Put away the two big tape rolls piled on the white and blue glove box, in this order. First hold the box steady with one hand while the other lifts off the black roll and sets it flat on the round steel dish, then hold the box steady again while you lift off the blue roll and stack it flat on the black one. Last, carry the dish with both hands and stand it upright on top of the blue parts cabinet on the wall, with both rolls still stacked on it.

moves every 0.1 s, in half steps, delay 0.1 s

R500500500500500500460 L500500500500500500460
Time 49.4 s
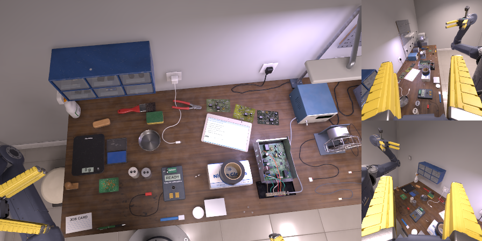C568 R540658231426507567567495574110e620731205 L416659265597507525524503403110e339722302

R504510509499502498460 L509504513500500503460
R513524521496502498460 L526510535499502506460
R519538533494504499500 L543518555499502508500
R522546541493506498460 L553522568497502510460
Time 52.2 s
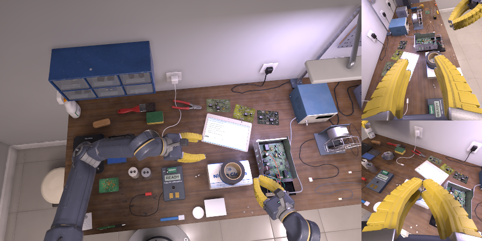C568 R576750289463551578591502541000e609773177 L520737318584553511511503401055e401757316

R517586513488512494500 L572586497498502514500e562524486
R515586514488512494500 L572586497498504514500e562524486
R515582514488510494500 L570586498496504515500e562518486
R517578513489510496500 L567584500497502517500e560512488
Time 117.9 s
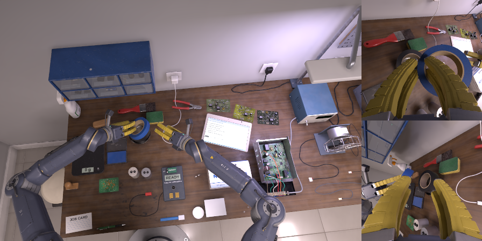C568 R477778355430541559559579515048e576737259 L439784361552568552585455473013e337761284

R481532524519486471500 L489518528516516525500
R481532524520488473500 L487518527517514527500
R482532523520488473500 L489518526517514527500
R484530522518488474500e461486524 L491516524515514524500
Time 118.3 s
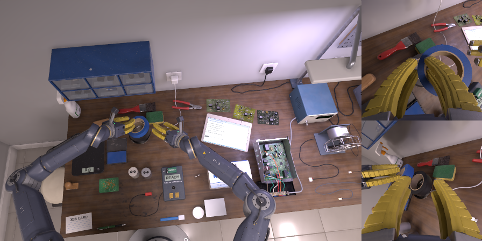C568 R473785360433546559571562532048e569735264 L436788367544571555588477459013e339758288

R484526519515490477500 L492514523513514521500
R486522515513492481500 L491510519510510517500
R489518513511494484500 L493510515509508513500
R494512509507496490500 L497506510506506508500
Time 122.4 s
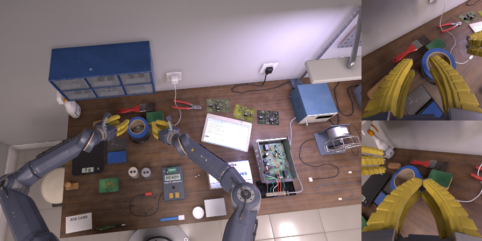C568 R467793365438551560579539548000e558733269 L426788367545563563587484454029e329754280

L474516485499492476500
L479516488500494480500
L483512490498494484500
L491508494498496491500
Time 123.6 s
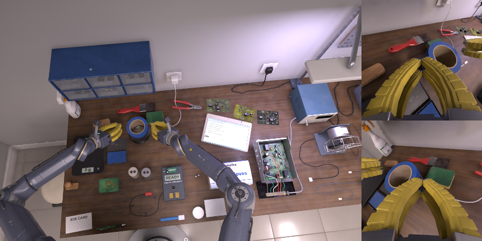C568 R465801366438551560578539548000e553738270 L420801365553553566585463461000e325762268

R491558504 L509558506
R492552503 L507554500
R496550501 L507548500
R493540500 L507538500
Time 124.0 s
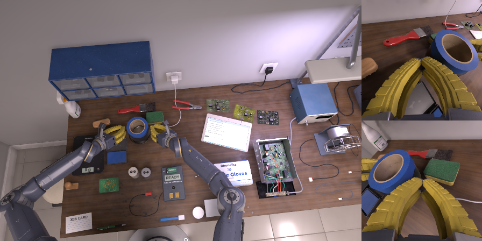C568 R463812367438551560578539548000e547752267 L422812366553553566585464461000e330770267

R490530500 L508528501
R491516502 L508516501
R491506502 L513506501
R486502501 L513500501
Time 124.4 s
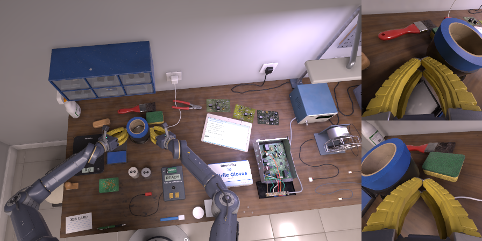C568 R461820367438551560579539548000e543758265 L424820366553553566585464461000e333775266

R482500499 L513498501
R476500498 L516498501
R473500497 L520498500
R473500497 L520498500
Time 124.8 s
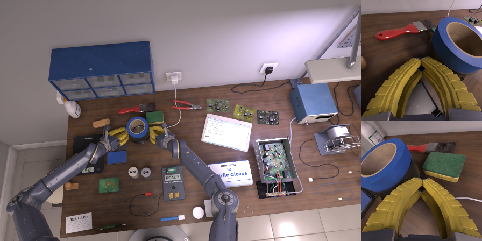C568 R461820367439551560579539547000e542757266 L425820366553553566585464462000e334776266

R473500497
hold
hold
R473488497 L519488499
R473476497 L519474499
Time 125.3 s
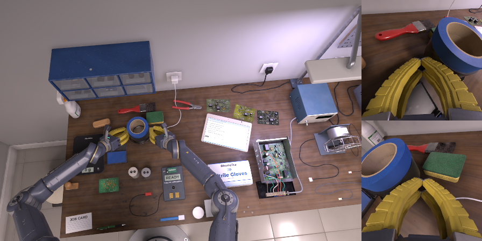C568 R461820367439551560579539547000e542757266 L426820366553554566585464461000e334776266

R472458499 L517460500e499488513
R472450496 L517450500e496482515
R473444497 L518444501e496482515
R472444496e506468511 L518444501
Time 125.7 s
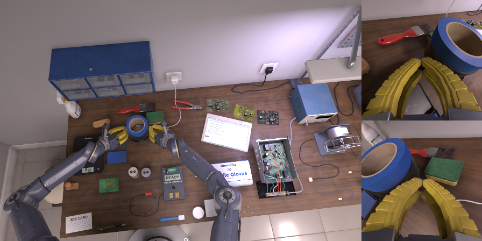C568 R461815367439551560579539547000e545749269 L426815366552554566585464462000e332773268

R472448496e504484505 L516450501
R472458496e501486504 L517460500
R473472497 L517476500
hold
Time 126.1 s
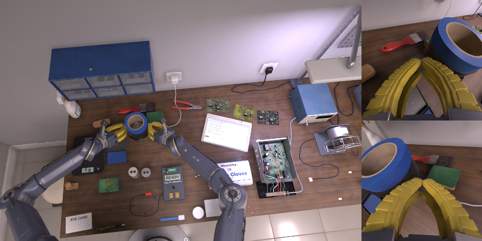C568 R461804367439552560580538547000e548743270 L426804366552554566585464462000e330768270

L517496500
hold
R474492495 L517494500
R473480490 L518482494
R473466487 L517468490
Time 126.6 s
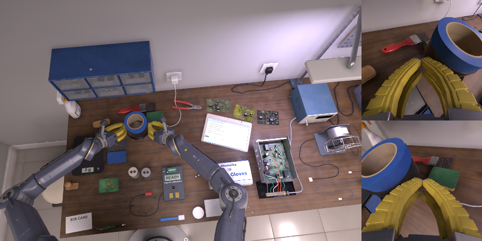C568 R461803367439552560579539547000e549743270 L426803366552554566585464462000e330767270

R474454482501496504500 L519454486
R476444481 L519446486
R477432482501498504500 L523434491502504499500
R479422485501502504500 L525424497502506499500
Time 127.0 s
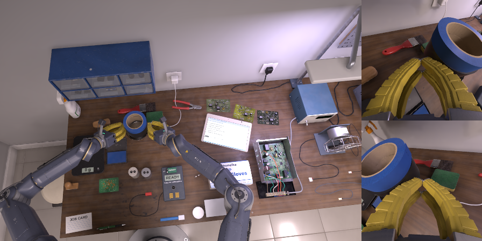C568 R461795365438551560579539547000e554740269 L426795363552554566585464462000e327764270

R482416489501504504500e516470501 L526416501500508500500e498456534
R483408490499504506500 L528410504500510500500
R482404493501504504500 L528408507502512499500
R484404492501506504500 L529408506500512497500
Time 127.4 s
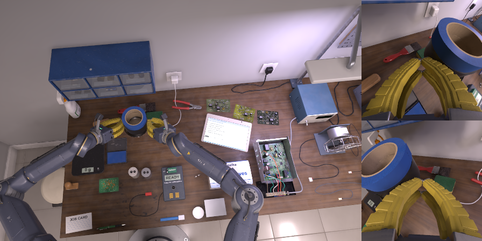C568 R463779363440550563580541544000e560734268 L428778363555554563583465457000e325754276

R484402492501506504500 L529408506500512497500
R484402492501504504500e505450506 L529408506502512499500
R485402493501504504500e502444506 L529410506502512499500
R485404493501506504500e500446507 L529408506500510500500
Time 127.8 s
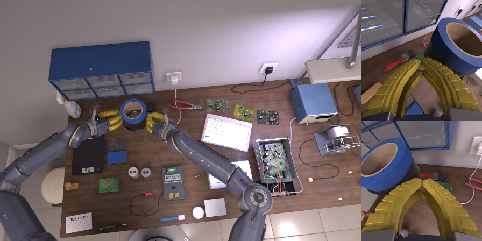C568 R465763363443549566582542540000e565726268 L430762365560554559580465451000e326745282

R485404493501506504500e498446507 L531408505500510500500
R485404493501506504500e496446505 L531408505502512499500
R485402493501506504500e495444504 L531410505500512497500
R485404493501506504500e492442503 L531410505499512498500
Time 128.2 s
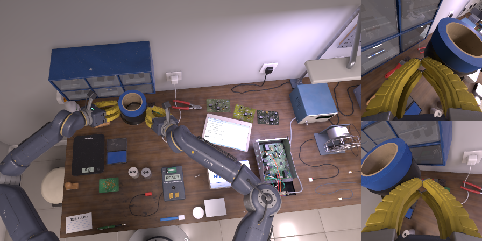C568 R467741362446547570583544534000e567715267 L433740367564555554576466445000e329738289

R486404495502504503500e492440503 L532410503500512500500
R486404495502504503500e490440503 L534410502502512499500
R486404495502506503500e488440501 L532412503502512499500
R484404499502506503500e484440502 L532412506500512500500
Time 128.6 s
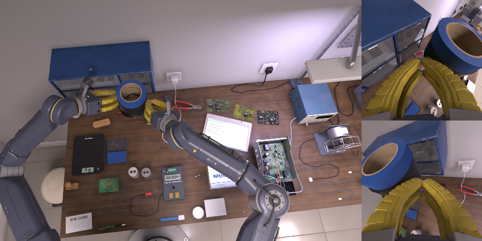C568 R470722361449546573584545530000e569703266 L436721369568555549571466439000e335732296

R484408509502506503500e475440503 L532414516500512500500
R483412520502508503500 L530418527500512500500
R480422540502508503500 L529428546500514500500
R477436557502508503500 L526444563500514500500
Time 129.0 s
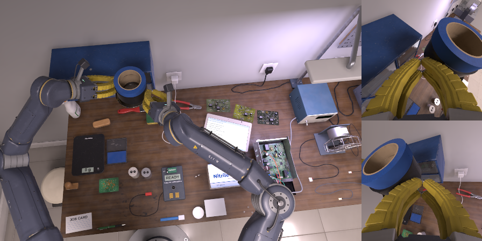C568 R471706362453544576585547525000e566691266 L438705372571555544567466434000e344723305

R475458573502508503500 L524466577500512500500
R472476580504508502500 L520482585502512499500
R470490584505506504500 L519496586502510499500
R470500584 L517506584501508502500
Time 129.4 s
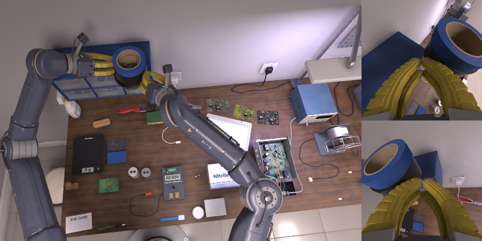C568 R471695377458543580585548519000e555687270 L439694390575555536560466427000e356715313

R470504577504502502500 L517506574501506502500
R469504570504504502500 L517506567502506499500
R470502560504504502500 L518506559500506500500
R471500551 L520504550501504502500
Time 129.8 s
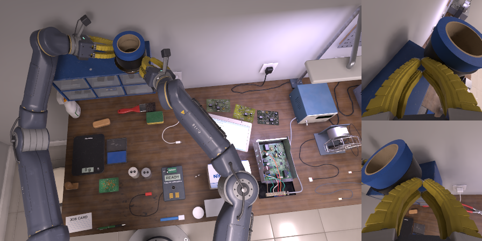C568 R469696391459542581585550517000e540691275 L438695406576555533557467425000e368708319

R474500542503502500500 L522500536501504502500
R472500533 L522500526
R473498520 L522500513
hold
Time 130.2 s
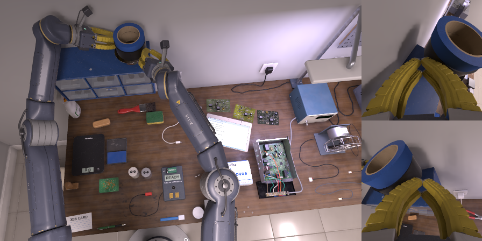C568 R468697402461541583585550515000e527692277 L437696417577556531554467423000e379700322

hold
hold
R474508502 L522508496
R474518505 L522518499
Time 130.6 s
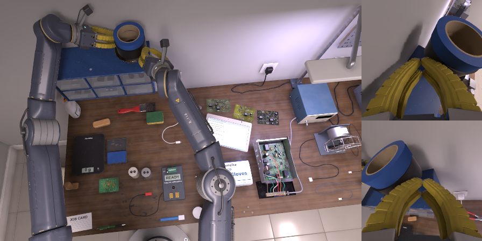C568 R468697403462541583585550515000e526692277 L437696418577556531555468423000e380700322

R474524509 L521524502
R474524509 L523524501
R475522506 L522522499
R474520505 L523520498
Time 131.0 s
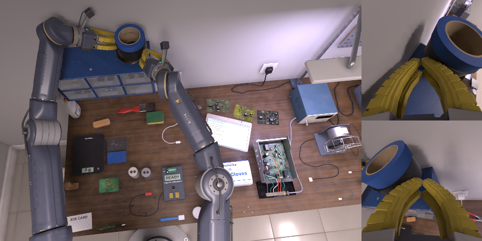C568 R468702404461541583585550515000e525695278 L437701420577556532555468423000e380702322

R475514503 L523514498
R474508502 L524508495
R476506501 L524508495
R476506501 L522508493
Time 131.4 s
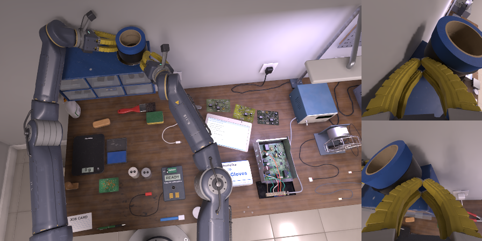C568 R468706405462541583585550515000e524698278 L437705420577556531555468423000e380704322

R476506501501498502500 L522508493
R476506501 L522506493
hold
hold
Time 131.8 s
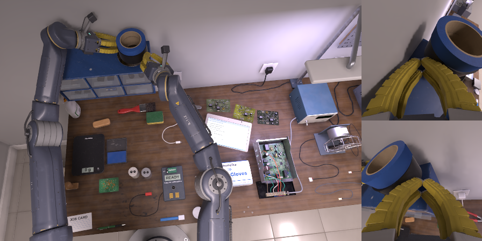C568 R468708405461540583585551515000e525699278 L437707421577556532555468423000e380706322

R480500497 L518500497
R485500493 L514500499
R490500493 L508500501
R494500492 L504498502
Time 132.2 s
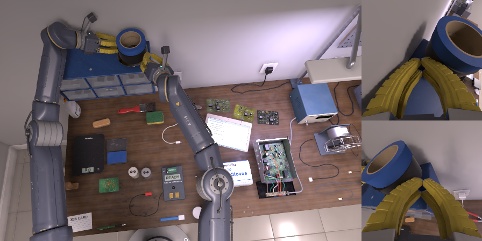C568 R468708405461540583585551515000e526699278 L437707421577556531555468423000e380705323

R498500491 L498498504
R506498491 L495498506
R512494486 L485494506
R516488478 L475490506
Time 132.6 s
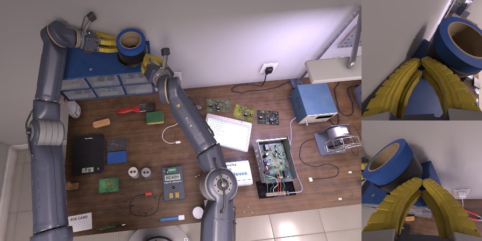C568 R468708403460540583585551516000e529699278 L436707422577556531554468422000e382703323

R509486466 L465486493
R498486454 L456486478
R485486439 L445486463
R481484427 L441484454
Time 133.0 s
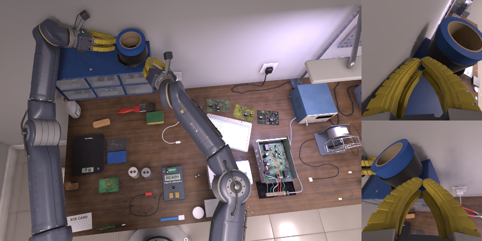C568 R470706396461540583585551516000e540697276 L430705420577556531554468423000e378702322

R483484426 L442482451
R484484435 L447486455e439522475
R489492461 L468492474
hold
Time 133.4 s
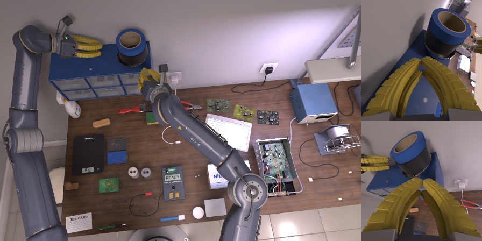C568 R466702381461540583585551516000e550693273 L417701411577556531555468423000e362708316

R501502502
R500500500 L500500500
R498498494500500500540 L495498496500500500540
R495494479500500500540 L482494486500500500540
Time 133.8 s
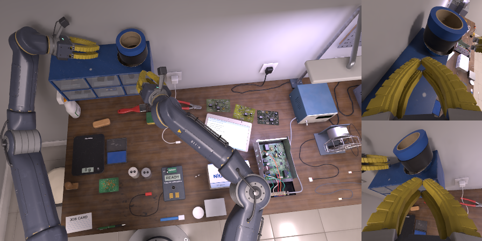C568 R466702380461540583585551516000e551693272 L416701410577556531554467423000e360708316

R489488461500500500540e516478491 L470488473500500500540
R484482447500500500540 L458484464500500500540
R483484443500500500540 L456484460500502500540
R485484446500500500540 L457484462500502500540
